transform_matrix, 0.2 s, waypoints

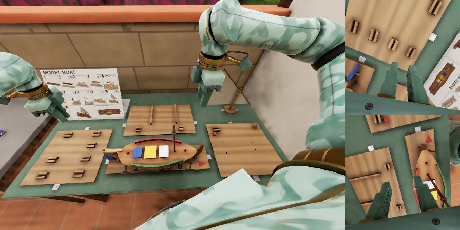R 373 -252 301, 0 0 -100, -93 36 0, 38. L 601 253 200, 0 0 -100, 99 -16 0, 16. Base. Head -24 49. Camera 134 -32 568, 60 -27 -75, -41 -91 0
right matrix: -0.358 -0.934 -0.001 0.373 -0.934 0.358 0.001 -0.252 0.000 0.001 -1.000 0.301; gripper: 0.038
left matrix: 0.163 0.987 -0.001 0.601 0.987 -0.163 0.003 0.253 0.003 -0.001 -1.000 0.200; gripper: 0.016
base: 0.000 0.000 0.000
head: -0.421 0.850

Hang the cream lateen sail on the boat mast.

right matrix: -0.370 -0.929 0.007 0.393 -0.929 0.370 -0.003 -0.304 0.001 -0.007 -1.000 0.301
left matrix: 0.178 0.984 -0.003 0.601 0.984 -0.178 0.004 0.253 0.003 -0.004 -1.000 0.200
base: 0.000 0.000 0.001
head: -0.409 0.849
